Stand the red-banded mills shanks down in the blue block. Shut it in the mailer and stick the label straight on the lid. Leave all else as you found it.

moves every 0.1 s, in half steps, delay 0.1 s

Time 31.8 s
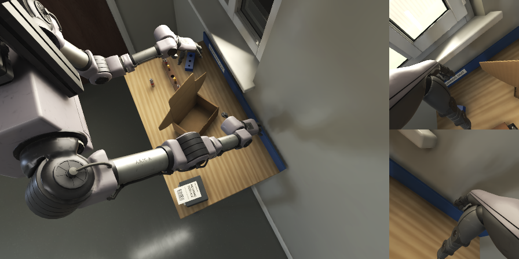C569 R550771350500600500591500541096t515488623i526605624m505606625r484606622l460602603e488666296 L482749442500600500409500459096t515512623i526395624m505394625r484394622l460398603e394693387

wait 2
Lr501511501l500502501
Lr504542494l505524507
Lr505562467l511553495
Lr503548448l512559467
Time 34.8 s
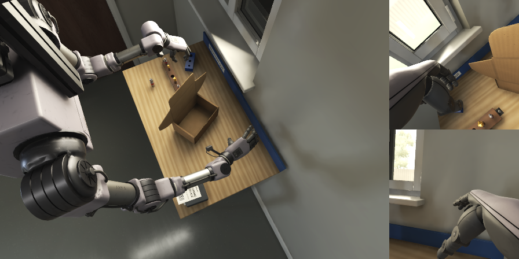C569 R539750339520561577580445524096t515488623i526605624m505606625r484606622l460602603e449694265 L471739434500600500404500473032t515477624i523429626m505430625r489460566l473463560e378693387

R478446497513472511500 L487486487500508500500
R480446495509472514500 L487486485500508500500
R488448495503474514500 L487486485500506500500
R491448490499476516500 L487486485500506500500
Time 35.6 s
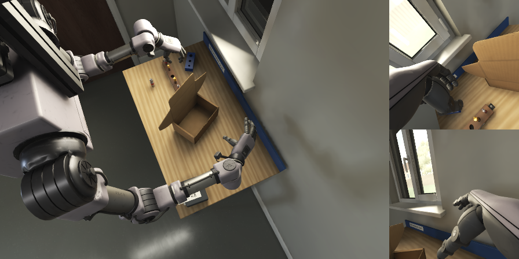C569 R534728336481560578578462549096t515488623i526605624m505606625r484606622l460602603e450693259 L465733428500600500401501483032t515477624i523429626m505430625r489460566l473463560e370692386

R504486496496498506500 L496496496
L500498500500502500500
hold
hold
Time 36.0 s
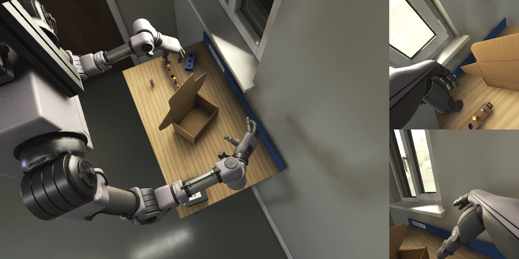C569 R534726335478560577579465550096t515488623i526605624m505606625r484606622l460602603e451693258 L465732427500600500401500484032t515477624i523429626m505430625r489460566l473463560e370691387

hold
R500504500 L500504500
R500512500e502512500 L500512500e500512500
R500524500e500524500 L500522500e498524500
R500534500e500536500 L500532500e498536500
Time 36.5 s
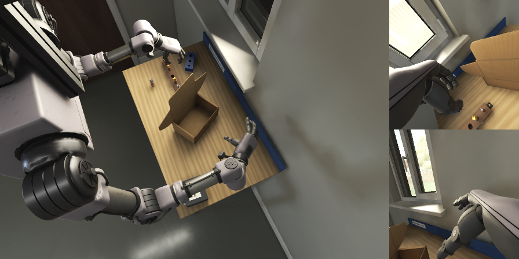C569 R534729335478560577579465550096t515488623i526605624m505606625r484606622l460602603e451696258 L465735427500600500401500484032t515477624i523429626m505430625r489460566l473463560e370694387

R500542500e502540500 L500542500e500542498
R500552500e502542502 L500552500e500544496
R500550500e502540502 L500550500e500542496
R500544500e502540500 L500544500e500542498
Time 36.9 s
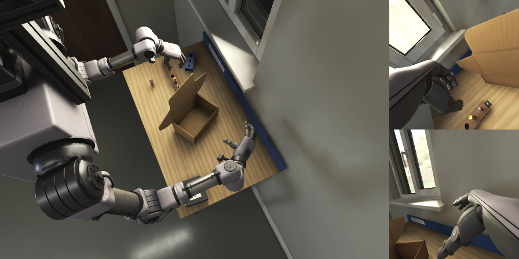C569 R534738335478560577579465550096t515488623i526605624m505606625r484606622l460602603e451702258 L465744427500600500401500484032t515477624i523429626m505430625r489460566l473463560e370701386

R500538500e500540500 L500540500e500540500
R500540500e500542500 L500542500e500542500
R500542500e500542500 L500542500e500542500
R500540500e500542500 L500538500e498540500
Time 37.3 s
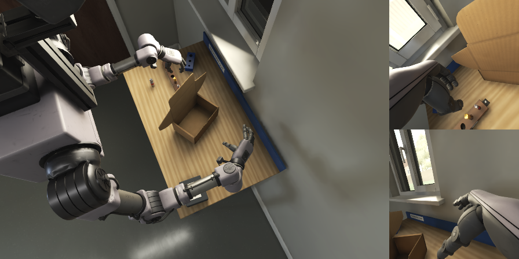C569 R534749335478560577579465550096t515488623i526605624m505606625r484606622l460602603e451714259 L465755427500600500401500484032t515477624i523429626m505430625r489460566l473463560e370712386

R500540500e500540500 L500540500e500540500
R500538500e500540500 L500538500e500540500
R500540500e500540500 L500540500e500540500
R500542500e500540500 L500540500e500540500
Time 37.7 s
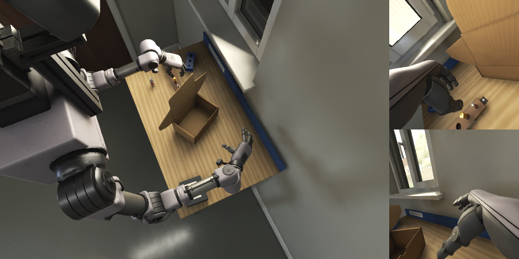C569 R534757335478560577579465550096t515488623i526605624m505606625r484606622l460602603e451722259 L465763427500600500401500484032t515477624i523429626m505430625r489460566l473463560e370721386

R500540500e500540500 L500540500e500540500
R500538500e500540500 L500540500e500540500
R500536500e500540500 L500538500e498540500
R500540500e500540500 L500538500e500540500
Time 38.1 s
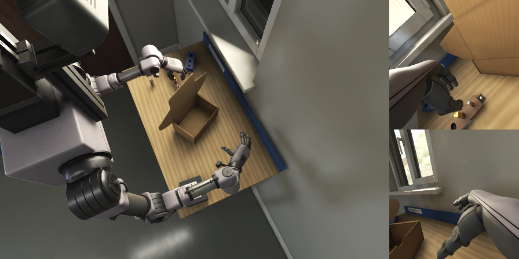C569 R534766335478560577579465550096t515488623i526605624m505606625r484606622l460602603e451731259 L465772427500600500401500484032t515477624i523429626m505430625r489460566l473463560e370729386

R500540500e500540500 L500540500e500540500
R500540500e500540500 L500540500e500540500
R500534500e500540500 L500534500e498540502
R500526500e498540498 L500526500e498538504
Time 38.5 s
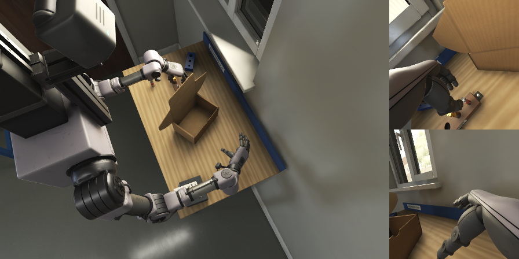C569 R534774335478560577579465550096t515488623i526605624m505606625r484606622l460602603e451740259 L465780427500600500401500484032t515477624i523429626m505430625r489460566l473463560e370738386

R500514500e498526498 L500514500e498524504
hold
hold
hold
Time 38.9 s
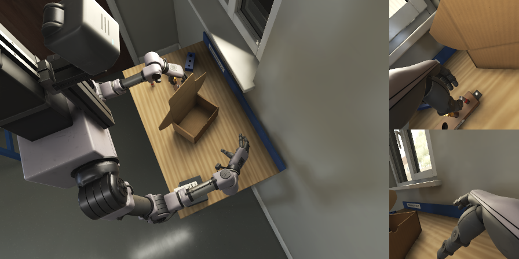C569 R534776335478560577579465550096t515488623i526605624m505606625r484606622l460602603e451743258 L465782427500600500401500484032t515477624i523429626m505430625r489460566l473463560e370741387

hold
hold
L498508500t500497500i500504500m500503500
L496516502t500496500i499506500m500505500
L496528502t500496500i499506500m500505500
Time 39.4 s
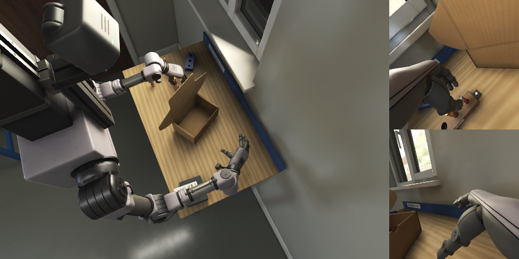C569 R534776335478560577579465550096t515488623i526605624m505606625r484606622l460602603e451743258 L464784427500600500401500484027t515475624i522433626m505433625r489460566l473463560e369741387

L498534502t500496500i499506500m500505500
L498532500t500496500i499506500m500505500
L500522500t500496500i499506500m500505500
L500510500t500496500i499506500m500505500
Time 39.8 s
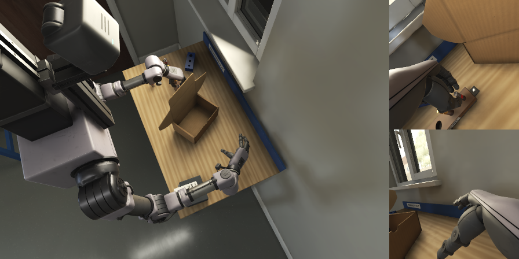C569 R534776335478560577579465550096t515488623i526605624m505606625r484606622l460602603e451743258 L464789428500600500401500484016t515470624i522440626m505438625r489460566l473463560e370742385

Lt500496500m500505500
Lt500496500
Lt500496500
Lt500499500i500502499
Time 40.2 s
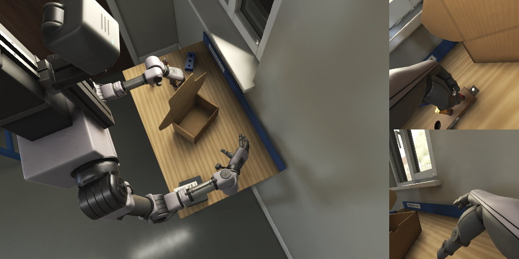C569 R534776335478560577579465550096t515488623i526605624m505606625r484606622l460602603e451743258 L464790428500600500401500484007t515466624i521444626m505444626r489460566l473463560e370742385

Lt501495498i500506498m500503498l500500499
Lt501489496i499508497m500506497r500500497l500500497
Lt502485495i499509497m500507497
Lt501486495r500500497l500500497
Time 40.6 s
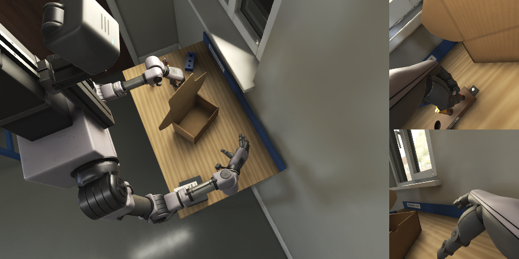C569 R534776335478560577579465550096t515488623i526605624m505606625r484606622l460602603e451743258 L464790428500600500401500484003t515464624i521446625m505445625r489460563l473463557e370742385

Lr500500497
L500492500l500500498
L500480500r500500497l500500498
L500462502r500499497l500499498
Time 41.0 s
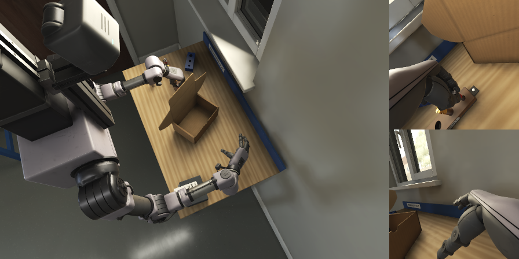C569 R534776335478560577579465550096t515488623i526605624m505606625r484606622l460602603e451743258 L464788428500600500401500484003t515464623i521446625m505445625r489460560l473463555e370741386

L505450510
L516460543r500499498l500499498
L530476578
L538486600
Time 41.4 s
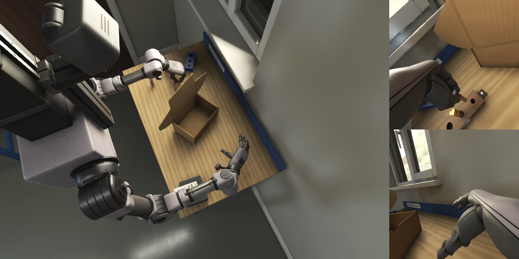C569 R534776335478560577579465550096t515488623i526605624m505606625r484606622l460602603e451743258 L467780436500600500401500484003t515463623i521446625m505445625r488459557l473461552e373739396

L538492602m500507497r500499499l500499499
L535494596
L535496592
L531500580
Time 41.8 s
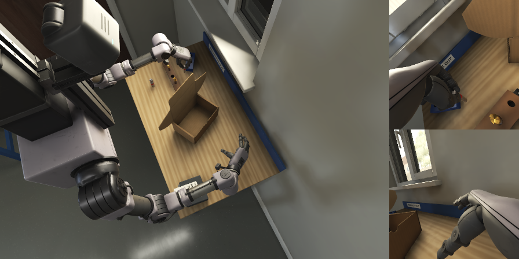C569 R534776335479560577579465550096t515488623i526605624m505606625r484606622l460602603e451743258 L475779458500600499401500484003t515464623i521446625m505445625r488458556l472461551e385733409

L523506561
L512514535
L505516514
L502512504
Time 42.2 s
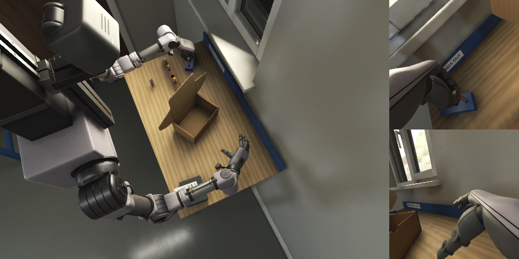C569 R534776335479560577579465550096t515488623i526605624m505606625r484606622l460602603e451743258 L479781466500600499401500484003t515464623i521446625m505445625r488458556l472461551e393731413

hold
hold
hold
L498504500500500498500
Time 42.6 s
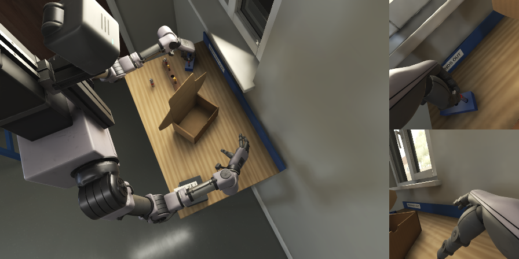C569 R534776335478560577579465550096t515488623i526605624m505606625r484606622l460602603e451743258 L479782467500600500401500484003t515464623i521446625m505445625r488458556l472461551e393731413

L498506502502500496500
L498510502502500496500
L500512502502500496500
L500512500
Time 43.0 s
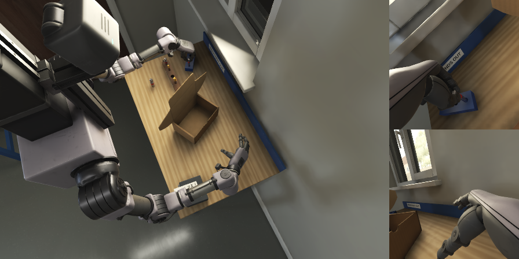C569 R534776335478560577579465550096t515488623i526605624m505606625r484606622l460602603e451743258 L479784467503600501401503484003t515464623i521446625m505445625r488458556l472461551e392731412

L500508500
L500506500
L502506500
L500506500
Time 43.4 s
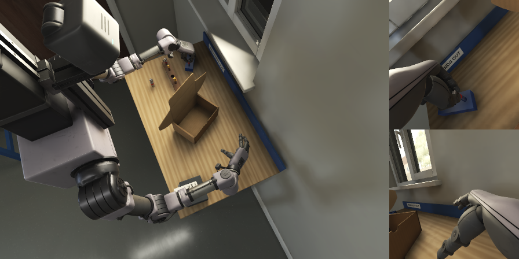C569 R534776335478560577579465550096t515488623i526605624m505606625r484606622l460602603e451743258 L479785467503600501401503484003t515464623i521446625m505445625r488458556l472461551e392731412

L500504500
hold
hold
L500500500t500488496r500499499l500499499
hold
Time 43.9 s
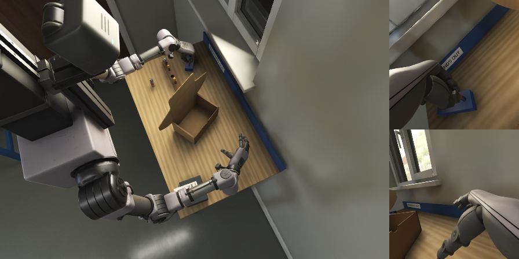C569 R534776335478560577579465550096t515488623i526605624m505606625r484606622l460602603e451743258 L479786467503600501401503484003t515464623i521446625m505445625r488457556l472460551e393732412

L500502500
L500508500500500498500
L498514500
L496518498500500496500
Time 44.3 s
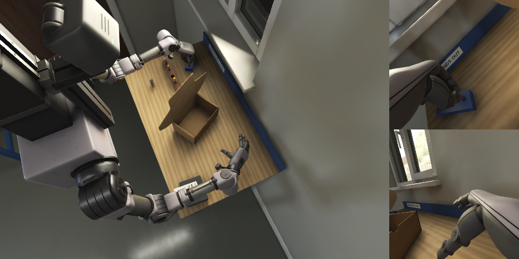C569 R534776335478560577579465550096t515488623i526605624m505606625r484606622l460602603e451743258 L479788467504600501401504484003t515464624i521446625m505445625r488457555l472460550e393732412

L498518498
L498512500
hold
hold
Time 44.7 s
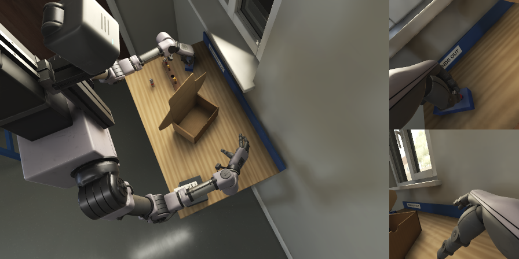C569 R534776336478560577579465550096t515488623i526605624m505606625r484606622l460602603e451743258 L479790467506600501401506484003t515464624i521447625m505445625r488457555l472460550e392732411

hold
Lt500494498i500504498m500503498
Lt501500500i500501500m500501500
Lt500501500i500499500m500499500
Li500499500
